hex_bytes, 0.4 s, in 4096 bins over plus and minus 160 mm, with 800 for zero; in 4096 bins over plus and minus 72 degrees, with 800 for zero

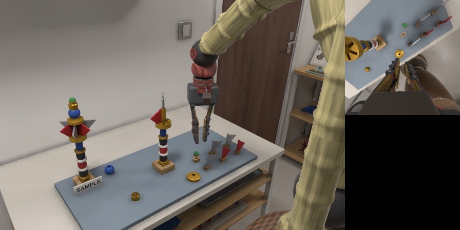R 98 502 858, 0 100 -4, 100 0 9, 16. Base. Camera 1471, 0 44 90, 100 -1 0

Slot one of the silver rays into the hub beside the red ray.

9EF9BB9CF82C7F1BA7E0E800800800
